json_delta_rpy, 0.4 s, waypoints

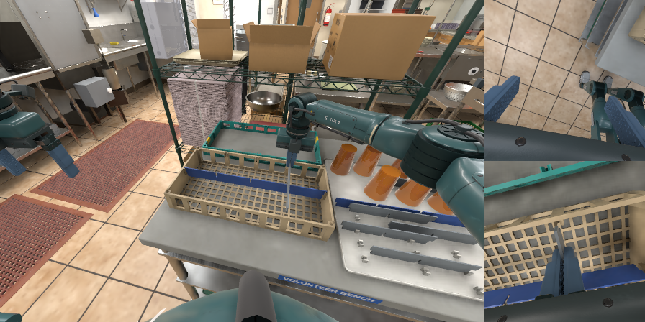R 606 -136 102, 0 -1 -100, -18 -98 0, 2. L 374 433 257, 0 0 -100, 0 -100 0, 110. Base. Head 3 40. Camera 114 5 520, 76 4 -65, 5 -100 0

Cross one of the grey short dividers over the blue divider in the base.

{"right": {"position": {"x": 0.0, "y": -0.4, "z": -11.3}, "grip": 0.00}, "left": {"position": {"x": -0.1, "y": 0.0, "z": 0.0}}, "base": {"forward": -0.1, "left": -0.2, "turn_left": 0.0}}
